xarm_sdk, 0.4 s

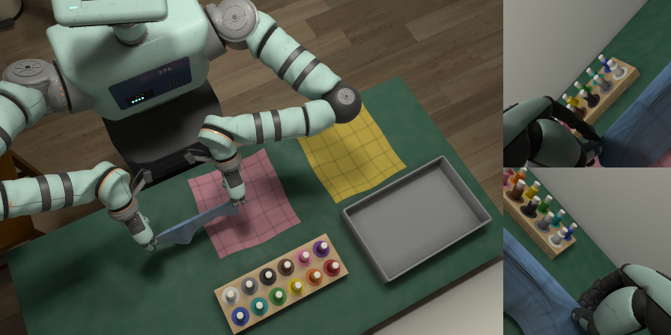R 393 -158 152, -1 1 -100, 100 2 -1, 0, tips 17 39 101, 18 49 105, 7 48 105. L 391 67 152, 0 0 -100, -100 -2 0, 0, tips 17 -38 102, 19 -47 105, 4 -33 99. Base. Camera 682 -45 1152, -32 17 -93, 45 89 1
right.set_servo_cartesian([392.6, -158.5, 152.5, -179.6, -0.5, 91.1])
right.set_gripper_position(0)
right.move_thumb(17.5, 39.2, 101.2)
right.move_index(18.4, 49.1, 105.1)
right.move_middle(7.2, 47.9, 104.6)
left.set_servo_cartesian([391.3, 67.5, 152.1, 179.7, -0.1, -89.0])
left.set_gripper_position(0)
left.move_thumb(17.0, -38.4, 102.0)
left.move_index(18.6, -47.2, 105.1)
left.move_middle(4.1, -33.5, 98.6)
base.move(0.0, 0.0, 0.0)

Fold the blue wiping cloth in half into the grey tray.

right.set_servo_cartesian([393.2, -166.0, 152.4, -179.7, -0.1, 90.6])
right.move_thumb(18.3, 67.1, 82.4)
right.move_index(16.0, 24.1, 91.6)
right.move_middle(4.6, 35.7, 98.2)
left.set_servo_cartesian([391.4, 69.1, 152.0, 179.8, 0.3, -88.9])
left.move_thumb(19.1, -69.6, 81.1)
left.move_index(15.6, -19.2, 90.1)
left.move_middle(4.2, -32.2, 98.8)
base.move(0.0, 25.9, 0.0)
